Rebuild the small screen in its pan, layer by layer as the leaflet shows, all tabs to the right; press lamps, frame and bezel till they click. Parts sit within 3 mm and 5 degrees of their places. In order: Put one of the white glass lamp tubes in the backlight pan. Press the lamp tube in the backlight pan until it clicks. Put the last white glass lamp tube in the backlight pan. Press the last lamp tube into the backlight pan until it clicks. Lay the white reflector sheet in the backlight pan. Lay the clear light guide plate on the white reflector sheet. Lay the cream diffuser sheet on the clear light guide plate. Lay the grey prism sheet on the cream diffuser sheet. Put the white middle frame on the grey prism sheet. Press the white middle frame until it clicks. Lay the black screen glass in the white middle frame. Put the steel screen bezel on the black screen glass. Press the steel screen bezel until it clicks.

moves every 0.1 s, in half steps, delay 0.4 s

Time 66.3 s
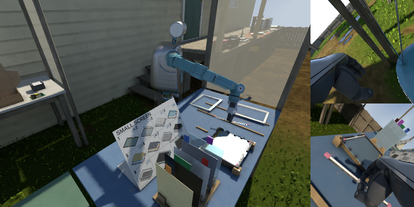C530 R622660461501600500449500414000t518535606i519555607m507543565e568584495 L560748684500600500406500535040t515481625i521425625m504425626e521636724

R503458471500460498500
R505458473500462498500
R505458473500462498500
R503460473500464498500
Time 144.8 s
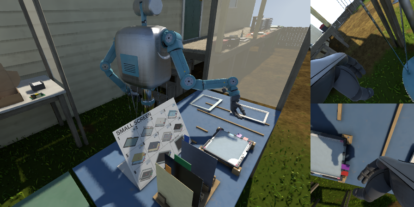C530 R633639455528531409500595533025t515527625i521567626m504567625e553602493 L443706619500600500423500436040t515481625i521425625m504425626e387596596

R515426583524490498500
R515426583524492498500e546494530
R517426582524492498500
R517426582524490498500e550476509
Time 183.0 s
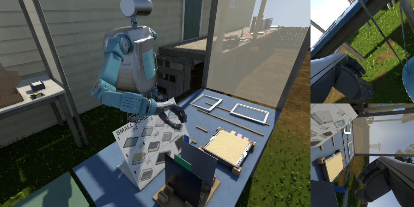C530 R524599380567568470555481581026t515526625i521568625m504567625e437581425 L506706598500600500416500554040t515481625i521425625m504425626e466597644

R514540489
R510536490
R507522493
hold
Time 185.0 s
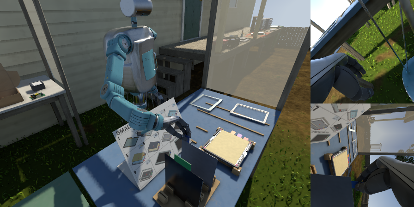C530 R530614376566568470555482581000t515540625i521555625m504554626e446584426 L506706598500600500416500554040t515481625i521425625m504425626e466597644

Rt505537479i498478488m501485492
hold
Rt505535480
R500498500
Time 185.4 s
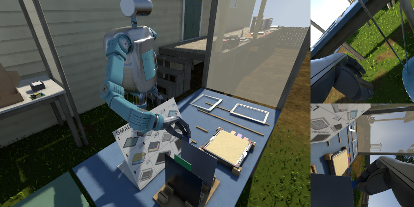C530 R530614376566568470555482581000t515543624i522553625m504553626e446584426 L506706598500600500416500554040t515481625i521425625m504425626e466597644

R500490500
R500480500
R500470500
R500458500
R498438500
R494422503
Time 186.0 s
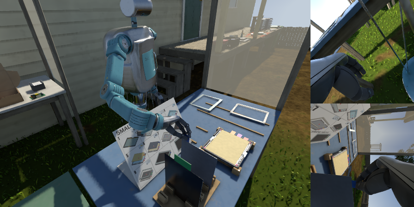C530 R530613376566568470555482581000t515543624i522553625m503553626e446583426 L506706598500600500416500554040t515481625i521425625m504425626e466597644

R474420511
R450426517
R435432524
R430438527
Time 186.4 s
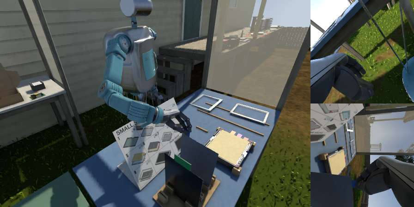C530 R530602376566568470556482581000t515543624i522553625m503553626e443580423 L506706598500600500416500554040t515481625i521425625m504425626e466597644

R426444528
R426452528
R433474524e459510522
R448494517
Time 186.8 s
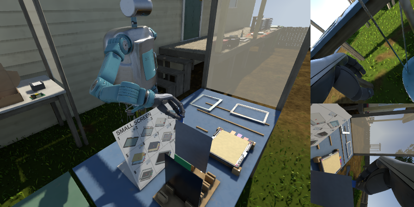C530 R519587380566568469556482581000t515543624i522553625m503552626e431577424 L506706598500600500416500554040t515481625i521425625m504425626e466597644

R471502509
R491502504
hold
R500502500
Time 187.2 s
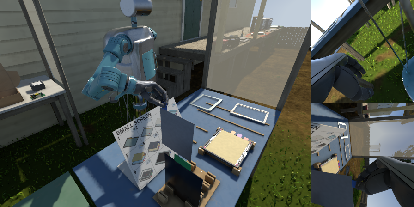C530 R505578386566568469556482581000t515543624i522553625m503552626e422580429 L506706599500600500416500554040t515481625i521425625m504425626e466596644

hold
hold
R502500500
R504500499
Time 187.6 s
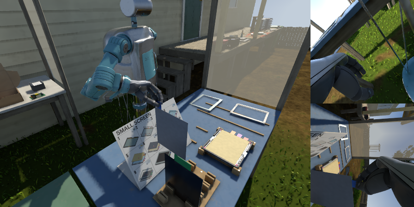C530 R502579387566568470555482581000t515543624i522553625m503552626e422580429 L506706598500600500416500554040t515481625i521425625m504425626e466596644

hold
hold
R500500500500500498500
hold
B501501503
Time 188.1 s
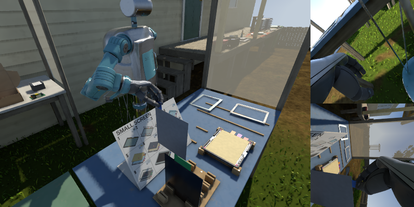C530 R503579387566568470555482581000t515543624i522553625m503552626e422580429 L506706598500600500416500554040t515481625i521425625m504425626e466596644

B503504510
B507507520
B510511531
Ri498477487m502485491 B513515541
B516519550
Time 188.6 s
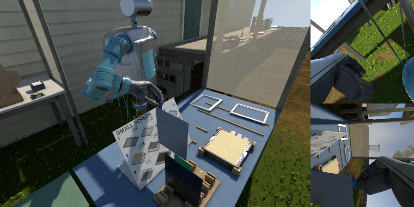C530 R504579387567568470555482582000t515543624i522553625m503552626e425580429 L506706599500600500415500553040t515481625i521425625m504425626e465596645

B518522558
B519524564
B521526569
B522527573
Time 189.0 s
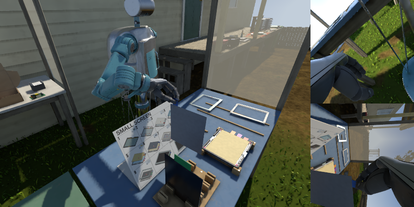C530 R527579396570568478546482587000t515543624i521553625m504552625e447580430 L507706607500600500410500544040t515481625i521425625m504425626e461596649

B522528575
B523529576
B523528576
B522527573
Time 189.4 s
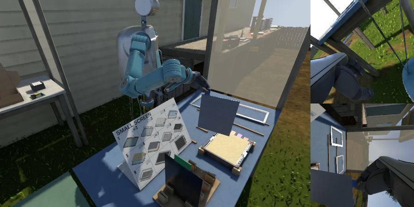C530 R569579421573568493527482595000t515543624i520553624m505552625e484580437 L505706623500600500403500525040t515481625i521425625m504425626e452596654

B520526569
B519524564
B518521558
B516518550
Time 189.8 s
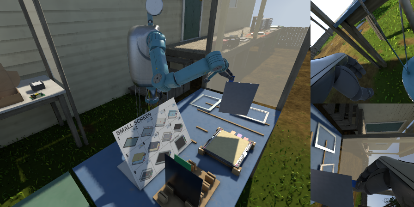C530 R610579459573568510504482598000t515543624i520553624m505552625e523580454 L500706640500600500400500501040t515481625i521425625m504425626e440596657

B513515541
B509511531
B506508521
B503504510
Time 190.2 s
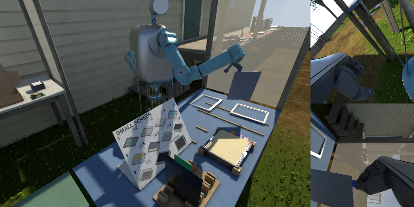C530 R637579500569568525483482597000t515543624i520553624m505552625e550580474 L492706654500600500402500480040t515481625i521425625m504425626e431596658

hold
hold
hold
hold
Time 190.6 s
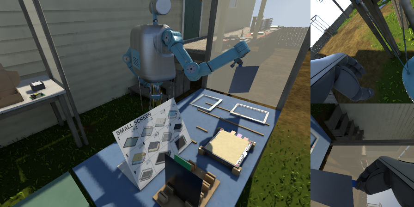C530 R644579514567568530476482595000t515543624i520553624m505552625e559580483 L488706658500600500404500473040t515481625i521425625m504425626e427596658

hold
hold
hold
R498500498492504503500
